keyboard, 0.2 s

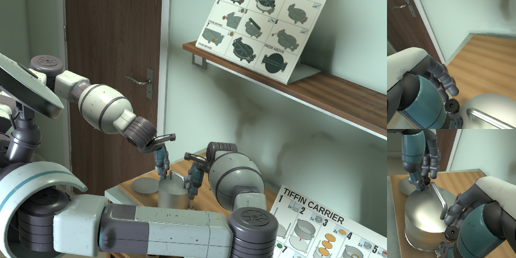R 67 1083 1608, -26 97 0, 1 1 100, 31, tips 22 33 153, 34 84 154, 9 84 154. L -39 1082 1721, 26 96 0, 3 -1 -100, 33, tips 21 -32 153, 34 -85 154, 9 -84 154. Base. Camera 2075, 3 47 88, 100 -7 0

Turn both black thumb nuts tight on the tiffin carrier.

R> thumb 0 -1 0 L> x1
